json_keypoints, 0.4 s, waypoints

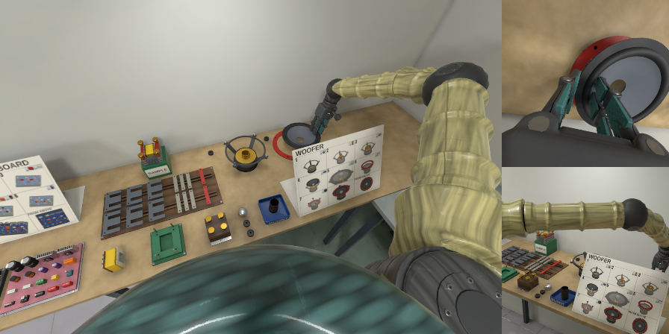R 809 -630 84, 0 17 -99, -2 99 17, 28. Base. Head -19 52. Camera 122 -27 847, 58 -20 -79, -33 -94 0
{"arm": {"points": [808.3, -649.4, 202.7, 809.2, -653.3, 80.3, 808.2, -605.7, 88.3]}, "base": [0.0, 0.0, 0.000], "head": [-0.334, 0.908]}

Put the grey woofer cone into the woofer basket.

{"arm": {"points": [806.5, -595.3, 272.7, 806.7, -597.9, 150.6, 805.8, -553.5, 158.0]}, "base": [0.3, 0.0, 0.000], "head": [-0.329, 0.906]}
